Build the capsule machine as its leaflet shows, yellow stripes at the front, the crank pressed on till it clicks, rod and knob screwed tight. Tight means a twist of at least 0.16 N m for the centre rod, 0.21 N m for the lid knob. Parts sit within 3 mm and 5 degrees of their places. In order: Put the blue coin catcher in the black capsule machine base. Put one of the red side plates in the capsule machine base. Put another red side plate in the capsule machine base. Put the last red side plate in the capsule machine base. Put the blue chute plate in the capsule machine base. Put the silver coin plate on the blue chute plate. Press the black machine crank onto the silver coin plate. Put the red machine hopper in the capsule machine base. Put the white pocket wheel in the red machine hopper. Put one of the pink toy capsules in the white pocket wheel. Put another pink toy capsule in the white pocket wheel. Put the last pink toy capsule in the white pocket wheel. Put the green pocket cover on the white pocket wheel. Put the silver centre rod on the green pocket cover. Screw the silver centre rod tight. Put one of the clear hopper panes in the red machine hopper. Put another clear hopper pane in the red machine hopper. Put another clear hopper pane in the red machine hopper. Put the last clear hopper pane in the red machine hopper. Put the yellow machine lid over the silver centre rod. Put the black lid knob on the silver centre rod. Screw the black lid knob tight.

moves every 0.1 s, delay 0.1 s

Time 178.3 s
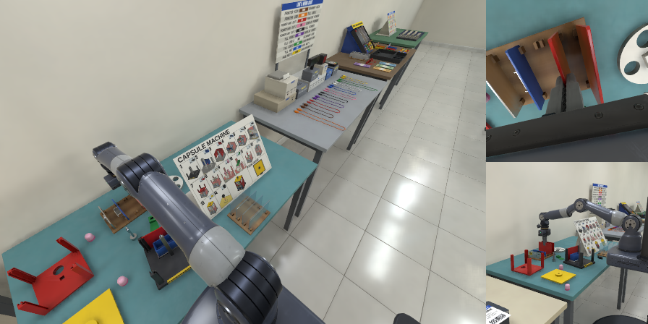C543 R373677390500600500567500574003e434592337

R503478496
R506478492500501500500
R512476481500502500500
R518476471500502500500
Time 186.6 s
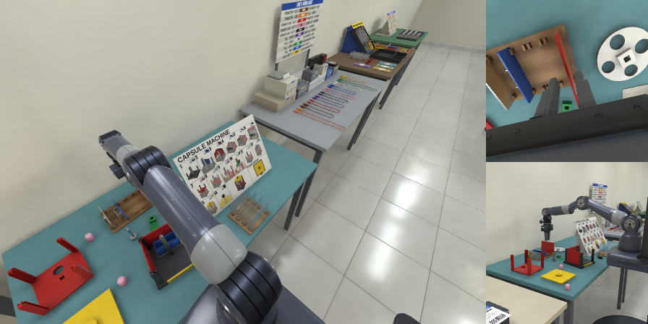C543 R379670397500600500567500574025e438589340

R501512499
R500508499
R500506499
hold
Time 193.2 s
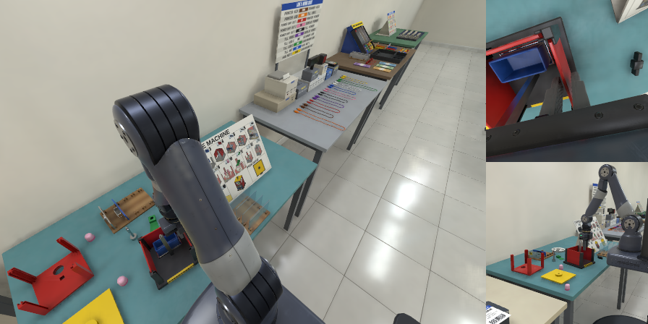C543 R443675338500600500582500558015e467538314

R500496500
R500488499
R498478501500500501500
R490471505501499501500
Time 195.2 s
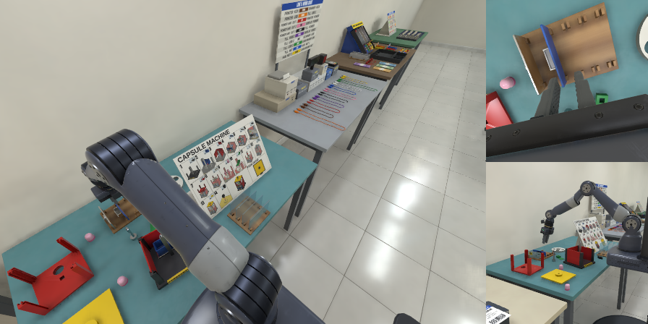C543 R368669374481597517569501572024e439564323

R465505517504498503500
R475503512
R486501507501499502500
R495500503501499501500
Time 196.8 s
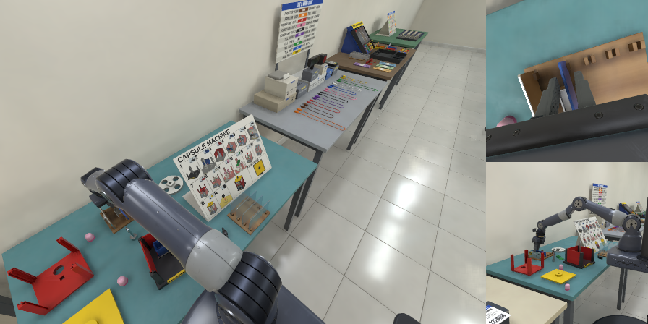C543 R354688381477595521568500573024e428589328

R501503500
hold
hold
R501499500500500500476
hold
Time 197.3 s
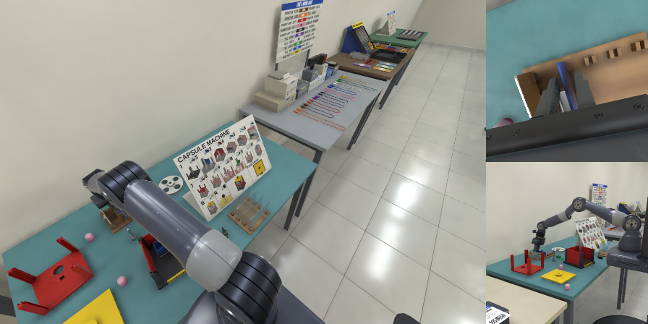C543 R354690381477595521568500573024e428590328

hold
hold
hold
hold
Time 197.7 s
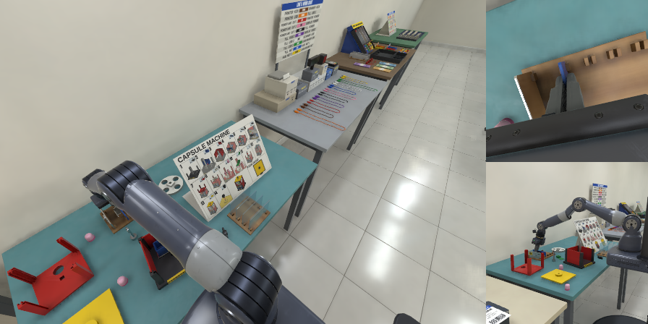C543 R354690381477595521568500573003e428590328

hold
hold
R501490500
R502482499
R505477497500499500500
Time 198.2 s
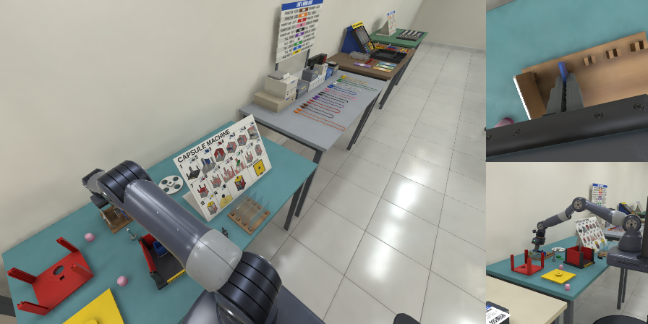C543 R354688381477595521568500573003e428589328

R509477493500496500500
R518474484499491499500
R528471475499487498500
R535468469499484497500
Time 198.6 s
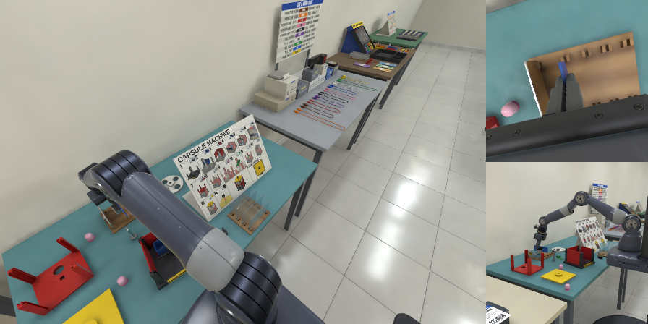C543 R358678378476595519562500578003e432578326

R540465464499481497500
R541466463498480497500
R543467461498479497500
R544470461499479498500
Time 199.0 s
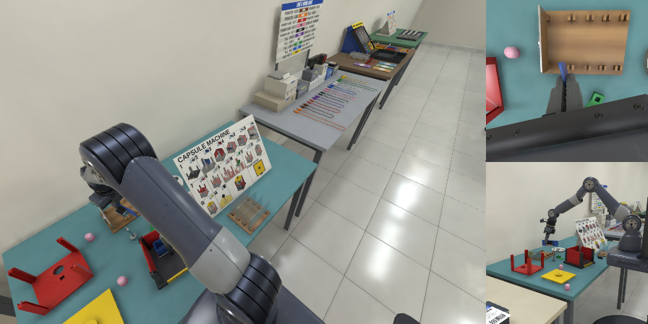C543 R374664363475596512539499592003e444555318

R545473460499479499500
R546474459498478499500
R546473459498477499500
R545473459498478500500
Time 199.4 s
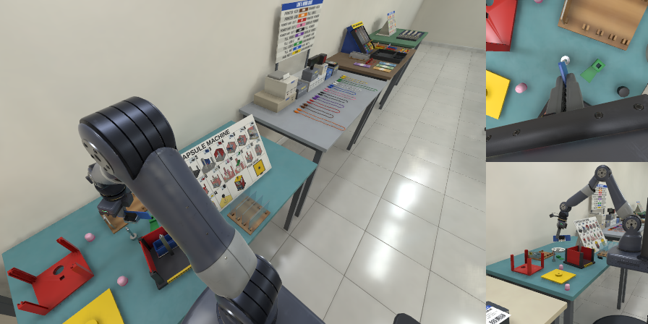C543 R390653347475597504512499599003e460539307

R545475459499478501500
R547479458499477501500
R547488458499477501500
R542510461499479502500
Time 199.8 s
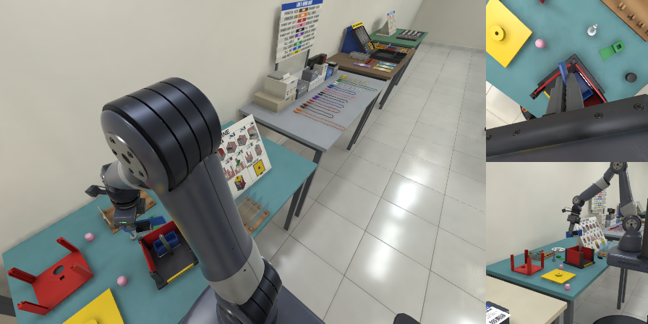C543 R409642329474596495479500598003e479528294

R536530467498482502500
R528536475499486502500
R522534480499489502500
R515525487499493501500
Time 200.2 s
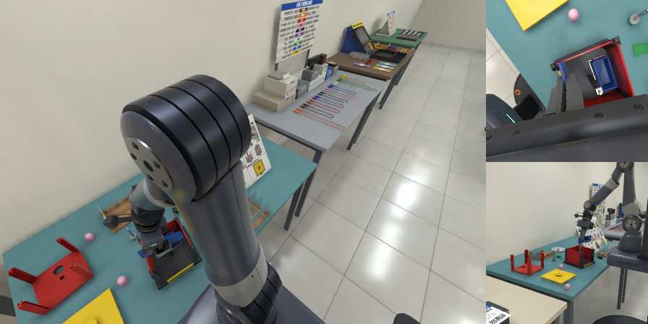C543 R427651312473595485449499586003e484527291

R509516493500496500500
R505508496
R502502498500499500500
hold
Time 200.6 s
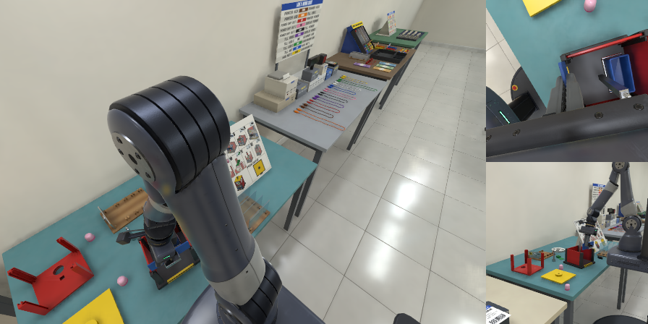C543 R432659308474595483443499582003e479528295

hold
R500505501
R500510501
R500510501
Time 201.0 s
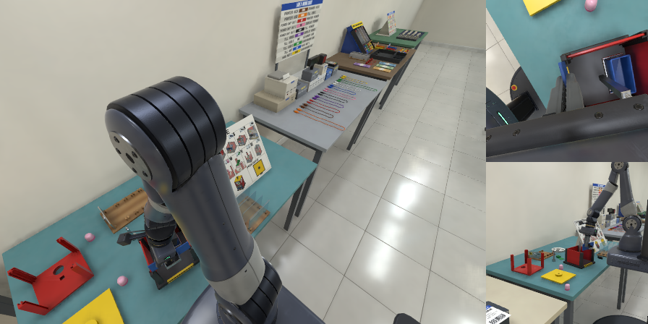C543 R432661308474595483443499582003e478529296

R501509501
R501509500
R500510500
R500515500
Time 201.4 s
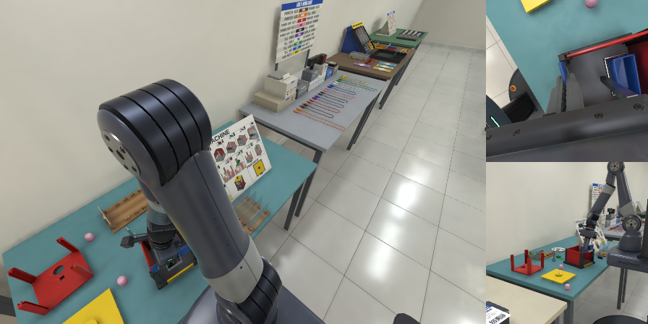C543 R432665308474595483443499582003e474531299

R500520500
R500523501
R500525501
R500526501
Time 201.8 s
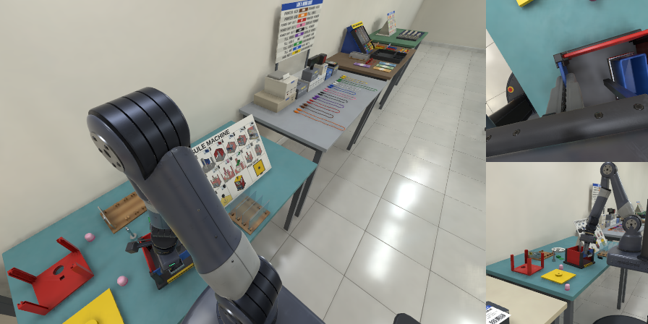C543 R432675308474595483443499582003e465536305

R500524501
R500519501
R500514501
R500510501
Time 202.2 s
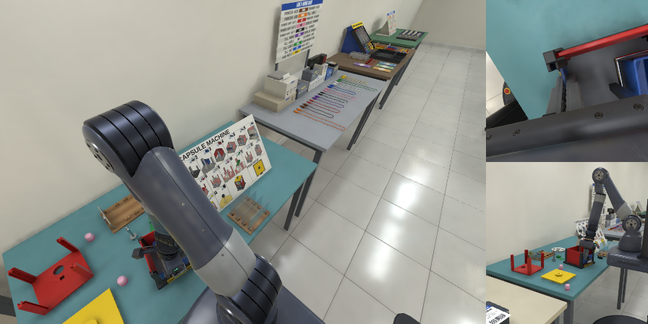C543 R432685308474595483443499582003e455544313

R500507501
R500504501
hold
hold
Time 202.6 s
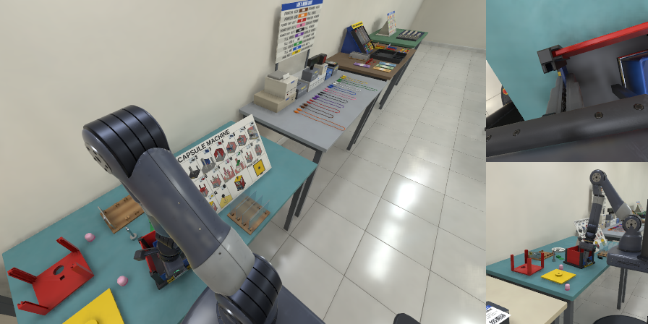C543 R432687308475595483443499582003e452547315

R500499500
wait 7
R501499500500500500514
R501500500500500500512
hold
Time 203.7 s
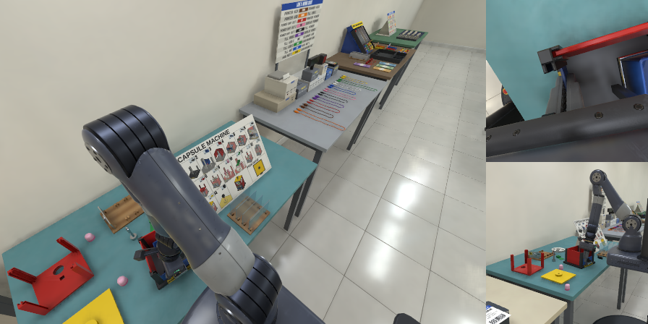C543 R432687308475595483443500582004e452547315

hold
hold
R500493500
R500483501
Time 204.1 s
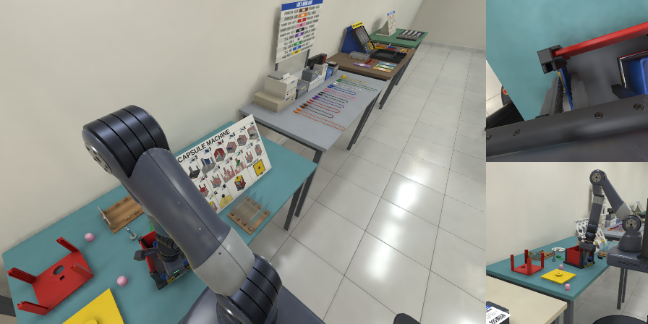C543 R432687308475595483443499582015e452547315

R500473501500500501500
R501465500
R499461502499501499500
R494460505499503498500
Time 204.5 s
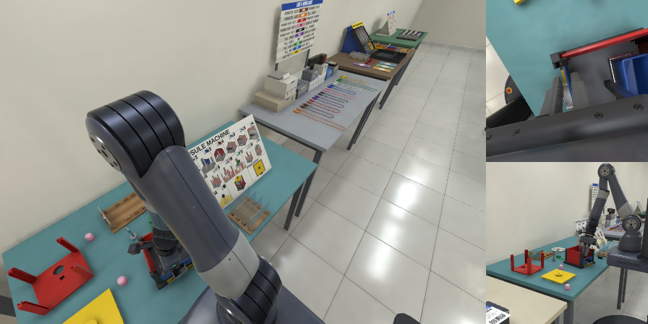C543 R432676308473595483443499582015e462538308

R486461511499508497500
R478462516499512495510
R469473522499516493500
R462491526498519493500
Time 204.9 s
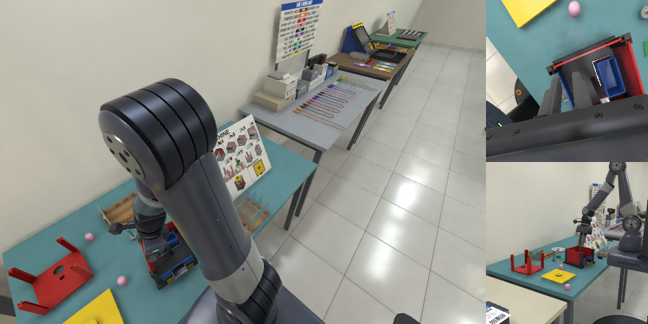C543 R424657314477596485454503589023e475530297

R458504528498521493500
R457508528499522493500
R456509528500522494500
R457510528500522494500
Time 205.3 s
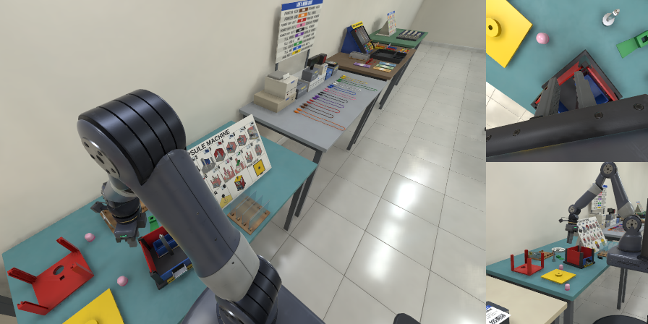C543 R405658326483598488485509599025e464535303

R459511528500522494500
R458511528500522494500
R458512528501522495500
R459512527501522496500
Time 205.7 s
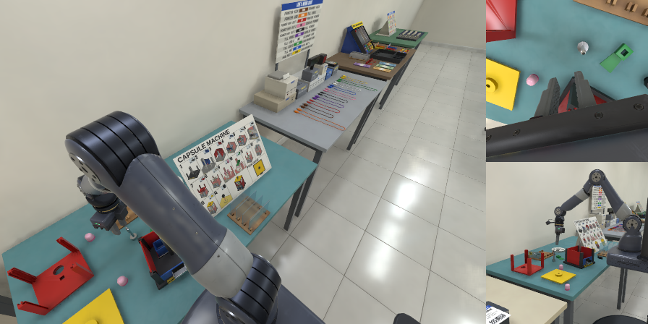C543 R386663339490599492519509598025e449547310

R458512527502522496500
R458512528502522495500
R460512526502521496500
R464511524502518497500
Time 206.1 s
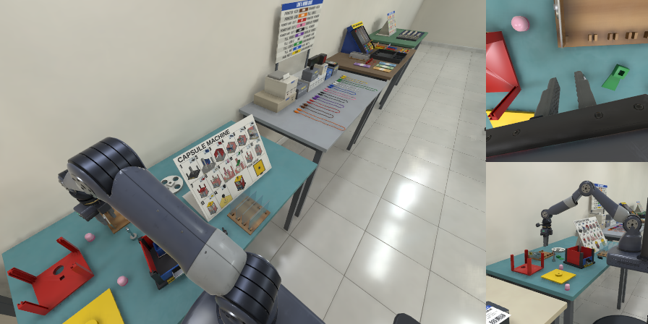C543 R368669351496600497551505586025e435564317

R472508519502514498500
R481505513502511499500
R490502507502506500500
R496500503
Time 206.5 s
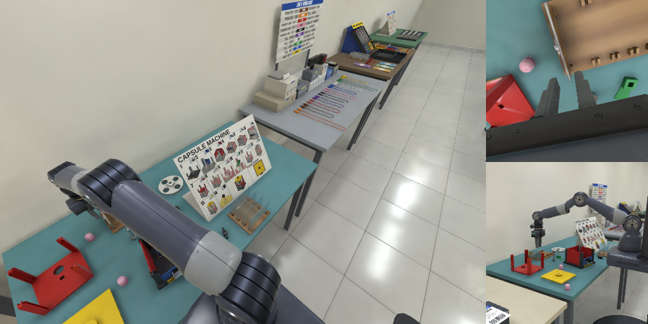C543 R357673358500600500567501574025e427581320

hold
hold
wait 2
R502509499
R503519499
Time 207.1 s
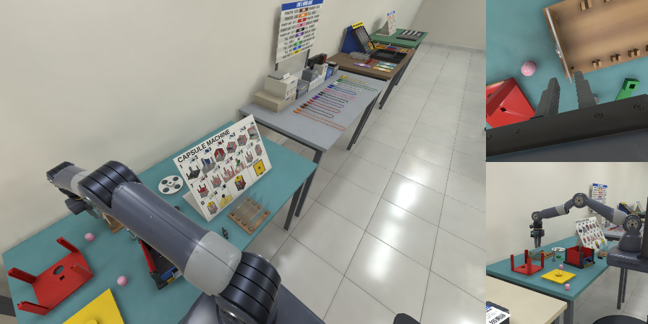C543 R356673359499600500568500574025e426583321

R503525499499500499500
R502525500
R501523500500500500500
R501520500
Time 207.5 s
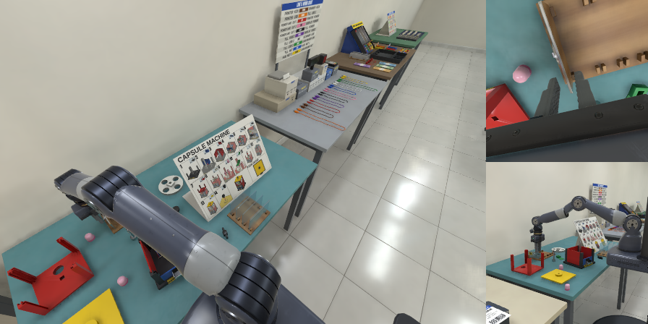C543 R357683359500600499568500574025e424589322

R501515500
R502509500
R502504500
hold
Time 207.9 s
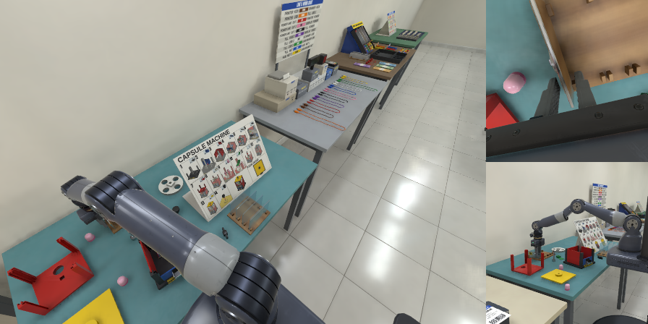C543 R357690359500600499568500574025e423593322

hold
R501498500500500500475
hold
hold
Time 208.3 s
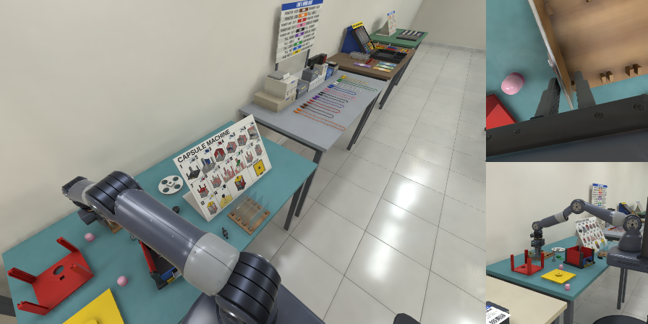C543 R357691359500600499568500574024e423593322

hold
hold
hold
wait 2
R501491500
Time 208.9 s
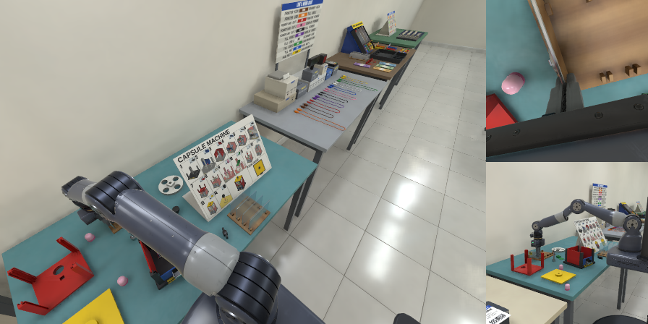C543 R357691359500600499568500574003e423593322

R501483499
R502479497500498501500
R504478492500496501500
R509477481500491500500
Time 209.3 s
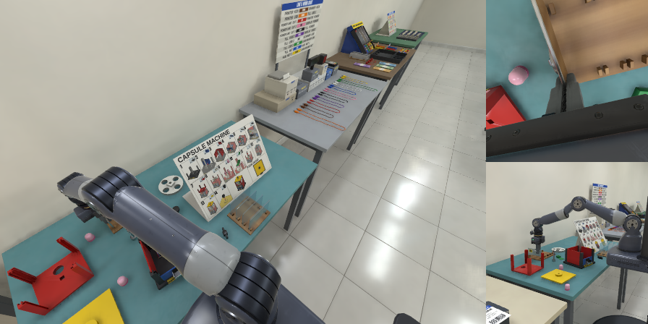C543 R358684358500600499566501575003e424589321

R514476470500485500500
R517475463500482500500
R518474461500480500500
R518474459500479500500
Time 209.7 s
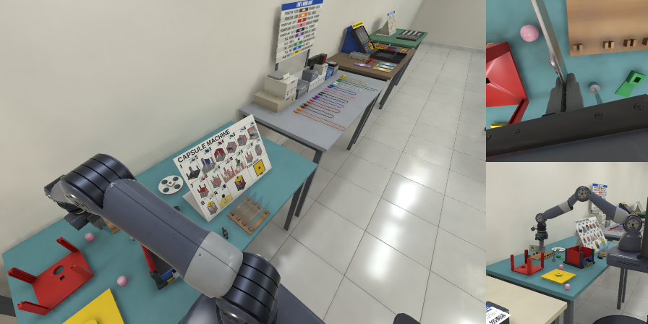C543 R363674344499600500547500588003e428572314

R518474459500480500500
R518474459500480500500
R519475460500480500500
R519476458500479500500
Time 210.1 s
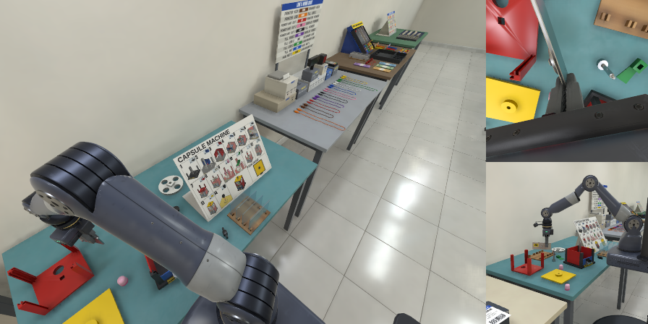C543 R370663326499600500517500598003e435557304

R519480457499478499500
R520487456499478499500
R521492454500477500500
R520495453500477501500
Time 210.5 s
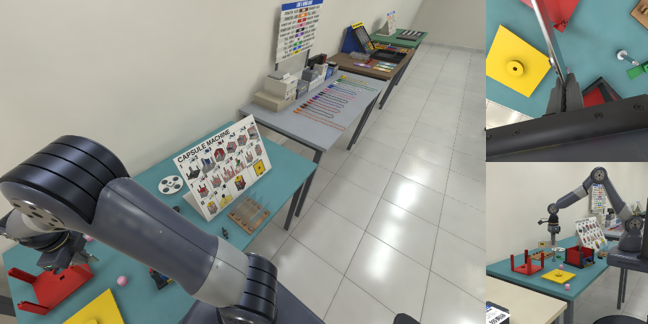C543 R378656306499600500483500599003e444546293

R520496454500477500500
R519497459500479500500
R516497464500481500500
R512498473500486500500
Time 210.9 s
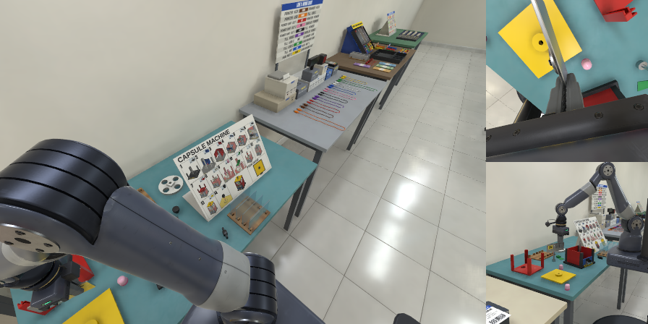C543 R386654287499600501452499588003e450540284

R508498482499491500500
R505499492499496500500
hold
hold
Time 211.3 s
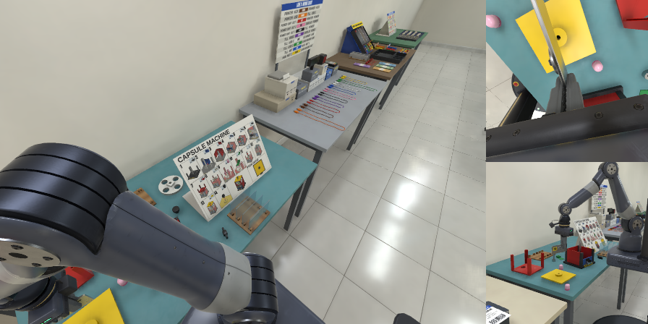C543 R389654280499600500442499581003e453538280

hold
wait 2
B498494500
B495483500
B492471499
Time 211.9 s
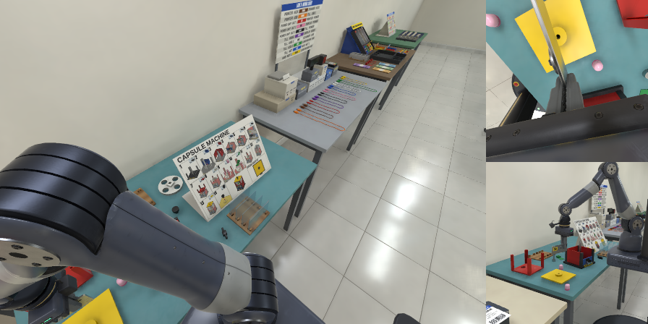C543 R389654280499600500442499581003e453538280

B490460499
B487452499
B485446499
B484441499
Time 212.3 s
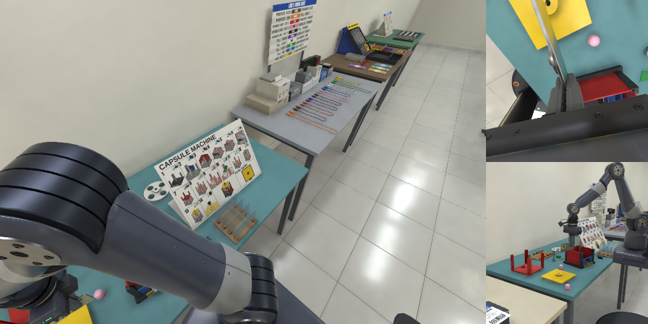C543 R389654280499600500442499581003e453538280

B484438499
B484440498
B484443498
B486449499
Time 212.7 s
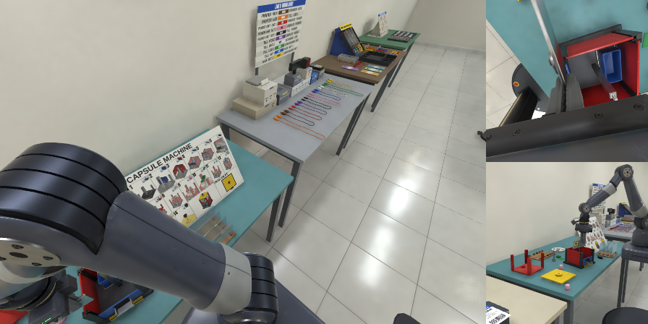C543 R389654280499600500442499581003e452538280

B488456500
R500499500 B491466499
B494477499
B497489500
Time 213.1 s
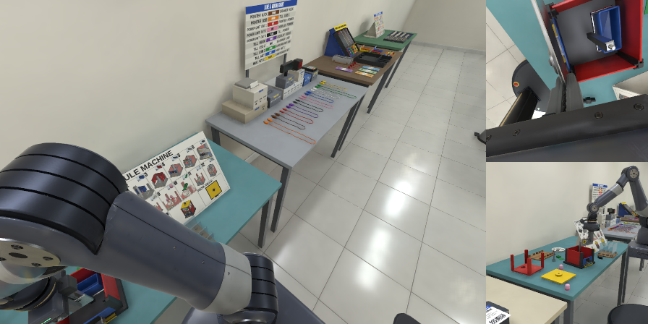C543 R388654280498600500442499581003e451538279

hold
hold
hold
hold
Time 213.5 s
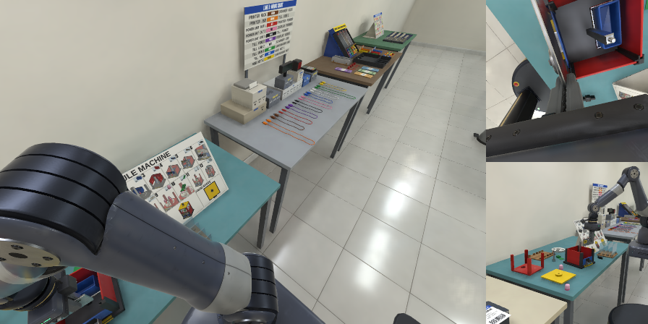C543 R389654280499600500442499581003e453538280

R501506501
R501512501
R502513501
R502509500
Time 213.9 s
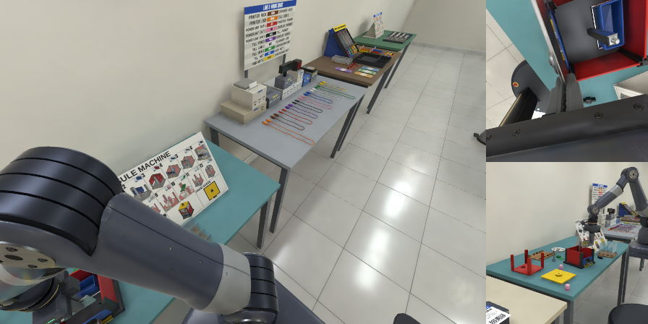C543 R389658280499600500442499581003e451539280

R502505500
hold
hold
R501499501
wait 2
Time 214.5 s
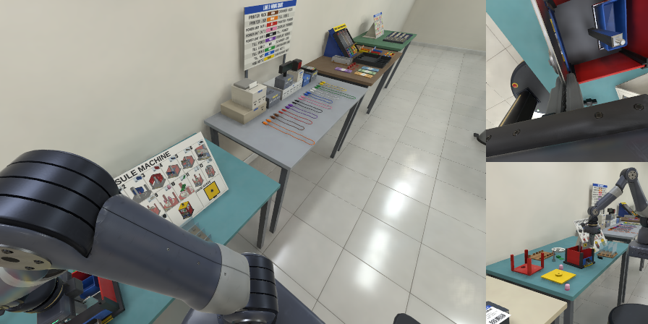C543 R389660280499600500442499581003e449540280

R500505500499500499500
R500510499
R500511499
R501509500
R501509500
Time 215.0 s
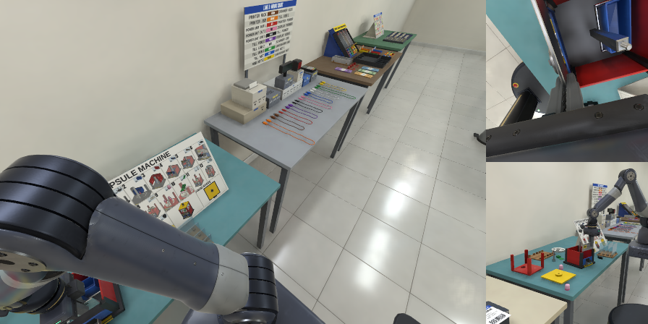C543 R389663280500600500442500581003e447542280

R501510500
R501515500
R500519500
R500518500
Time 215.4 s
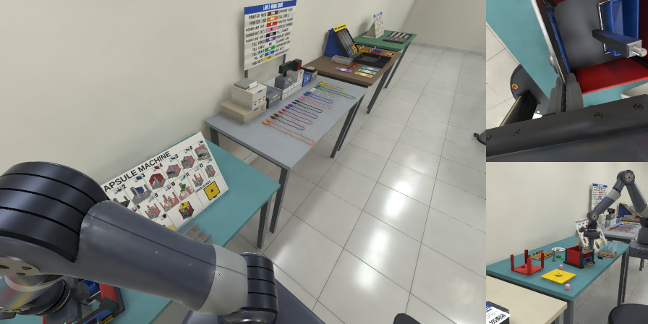C543 R389669280500600500442500581003e443545280

R500514500
R501511500
R501508500
R501504500
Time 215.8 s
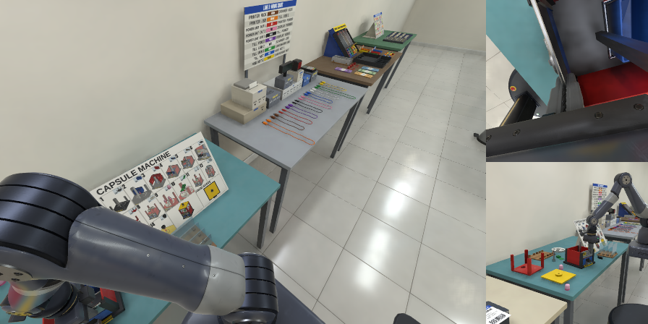C543 R388676279500600500442500581003e439549280

hold
hold
R501499500
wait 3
R501500501500500500514
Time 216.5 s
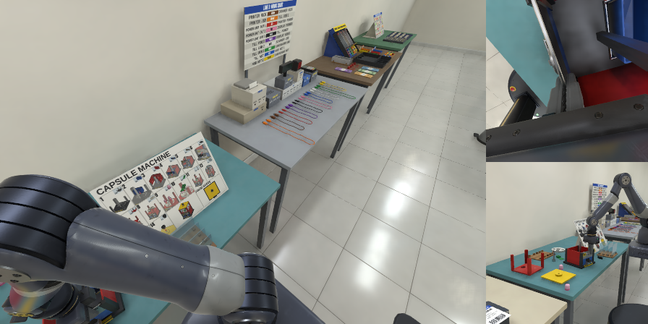C543 R388677279500600500442500581003e438549280

R501500501500500500512
R501499500
hold
R501495500
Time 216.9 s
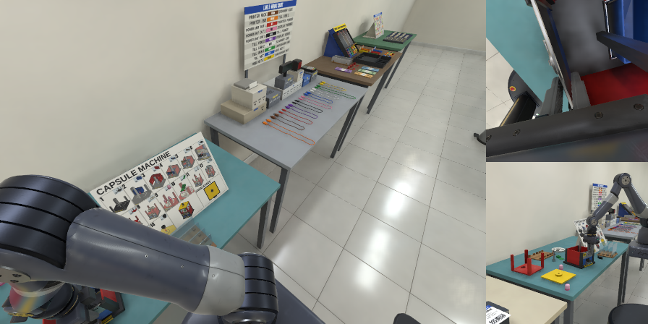C543 R388677279500600500442500581015e438549280

R501487501
R503477503500499500500
R507468507502499498500
R515469515505499494500
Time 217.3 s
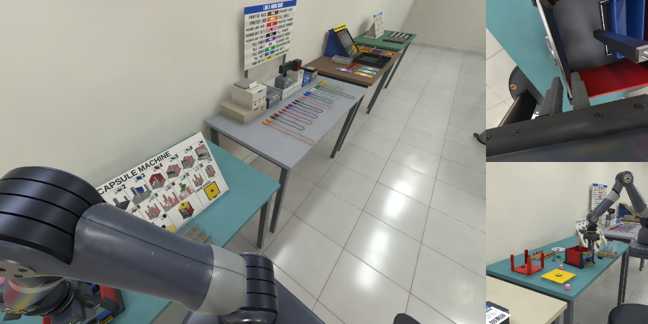C543 R389670280500600500441500581015e442546280

R526482527509499489500
R534498536511498486500
R535515536512498486500
R534527534512498486540
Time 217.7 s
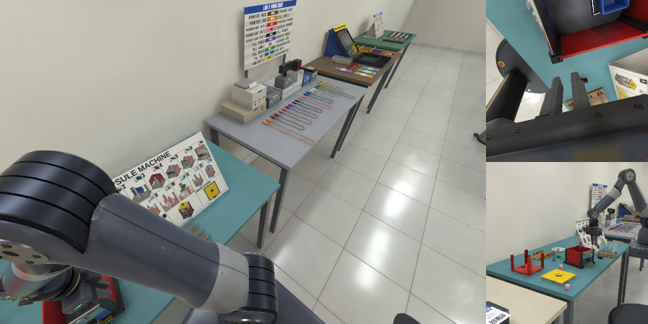C543 R401664292517598513439499580015e447542282

R534532534511498486540
R531530533510498487540
R529528530510498488540
R525523524508499490537
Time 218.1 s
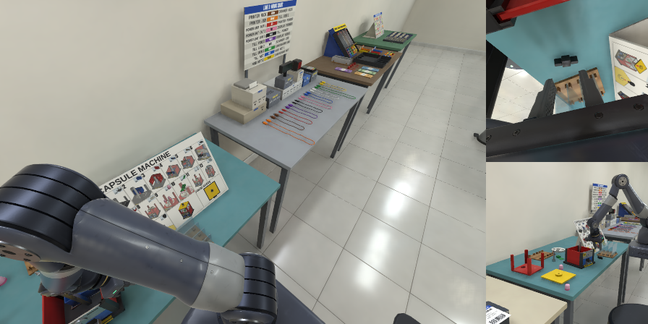C543 R415678307536589529437500578041e437551285

R518516517506499493500
R511510511504499495500
R505504505
hold
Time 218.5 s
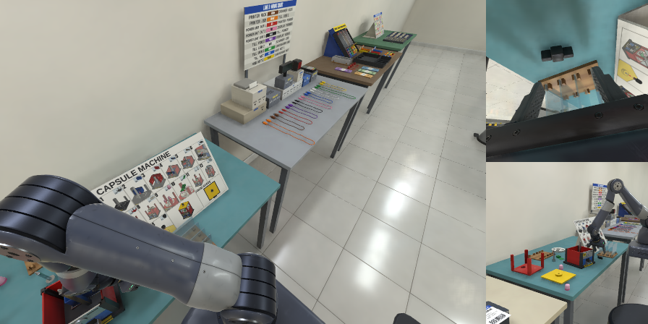C543 R422684313544582536436501577074e430558288

R501499500
hold
R501501499500502500500
R502506497500508500500
R503511496501513500500
